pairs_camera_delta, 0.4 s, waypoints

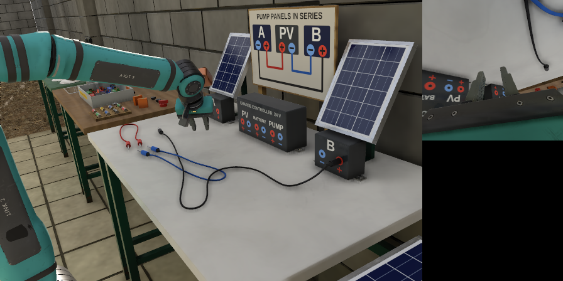R -35 -47 1223, 15 56 81, -99 5 15, 31. Camera 459, -10 -93 -35

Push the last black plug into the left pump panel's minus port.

position x=-85 y=-17 z=+87 rotation rx=-0.8 ry=-14.5 rz=-5.0 grip=+3
